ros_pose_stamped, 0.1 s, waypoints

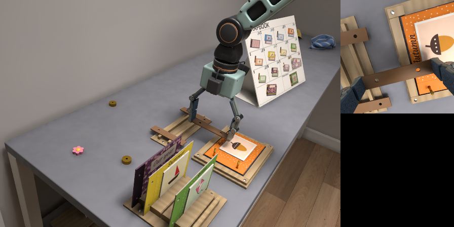R 496 -55 59, 2 0 -100, -100 0 -2, 114. Camera 223 599 519, 45 -72 -53, -80 -59 11
pose: {position: {x: 0.4958, y: -0.0546, z: 0.0590}, orientation: {x: -0.708, y: 0.706, z: -0.006, w: 0.005}}
gripper: {position: 0.1140}

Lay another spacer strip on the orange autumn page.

pose: {position: {x: 0.4500, y: -0.0376, z: 0.0568}, orientation: {x: -0.707, y: 0.707, z: 0.000, w: 0.001}}
gripper: {position: 0.1049}
